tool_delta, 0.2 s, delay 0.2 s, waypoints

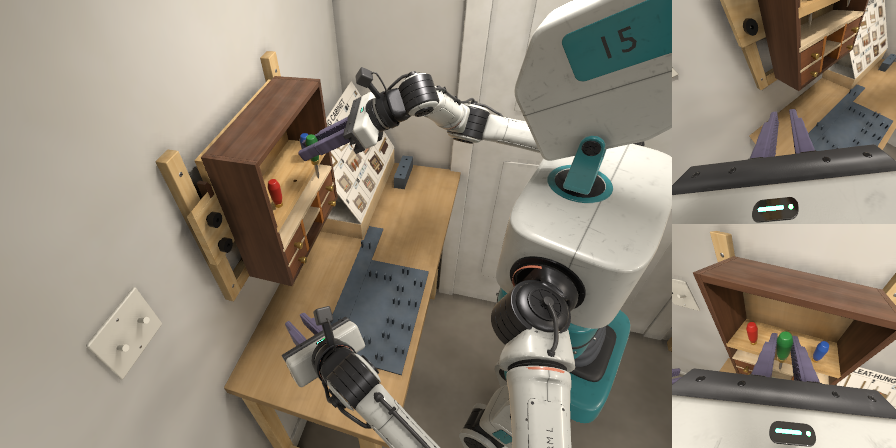R -118 521 752, -87 47 15, 17 0 98, 25. L -157 731 459, -45 53 72, 85 1 53, 22. Base. Camera 1040, -8 70 71, 99 11 0

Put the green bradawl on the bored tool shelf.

R506501506500501500475 L501500500500499500500 B500500500
